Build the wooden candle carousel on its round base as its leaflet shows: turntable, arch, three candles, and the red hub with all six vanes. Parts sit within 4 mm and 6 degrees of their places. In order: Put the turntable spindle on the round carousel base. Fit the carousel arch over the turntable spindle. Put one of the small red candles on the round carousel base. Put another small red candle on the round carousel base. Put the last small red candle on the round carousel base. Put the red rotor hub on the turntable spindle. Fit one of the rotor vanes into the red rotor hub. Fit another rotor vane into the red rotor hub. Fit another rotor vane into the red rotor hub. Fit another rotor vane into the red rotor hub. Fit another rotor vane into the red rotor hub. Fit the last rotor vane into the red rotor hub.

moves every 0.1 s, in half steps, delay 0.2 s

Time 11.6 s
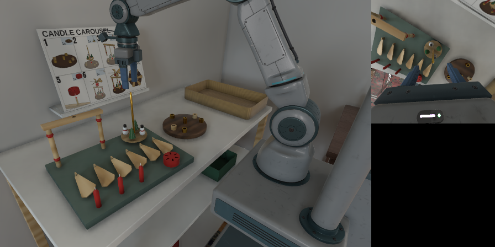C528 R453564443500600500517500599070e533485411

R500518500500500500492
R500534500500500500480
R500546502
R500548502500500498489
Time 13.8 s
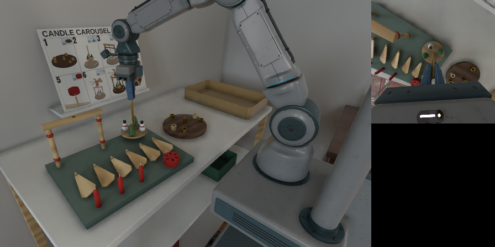C528 R455574444501600500517500599007e532486412

R593438560500494498500
R606454569500494498500
R612470572500494498500
R614486574502494498500
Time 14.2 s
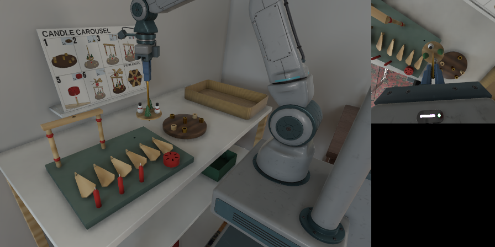C528 R473559456501600500513500599007e545479411

R614500574502494500500
R604520569500494500500
R589536560500496498500
R557546537
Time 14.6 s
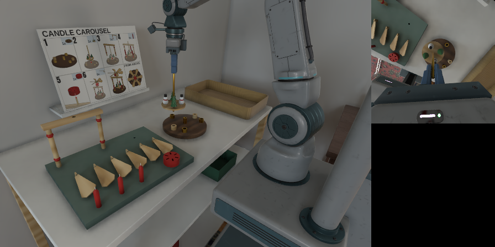C528 R497559472500600500509500600007e556476411

R527544516
R508528505
R502512502
hold
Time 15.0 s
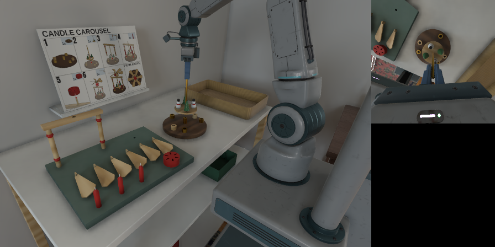C528 R505567477501600500508500600007e557476413

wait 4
R498502498
hold
hold
hold
